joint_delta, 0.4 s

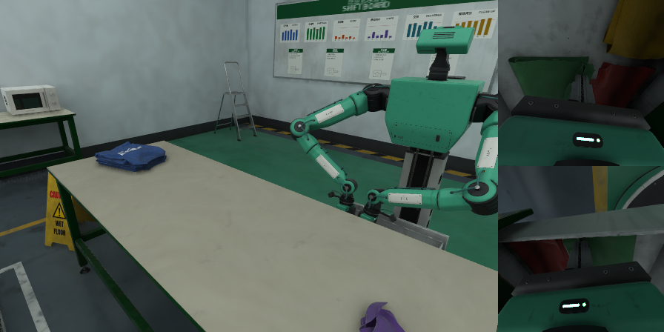R joints 61 41 -123 111 27 -52 12, 390 -185 661, 22 8 -97, -98 1 -22, 3. L joints 53 7 -110 91 36 -67 12, 402 -84 663, 22 -10 -97, 98 0 22, 2. Torso joints 688. Base. Camera 1565 293 1459, -68 -64 -37, -69 73 0

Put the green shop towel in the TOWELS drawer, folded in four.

R497500501501482493504511 L499499497501484496508512 B500500500
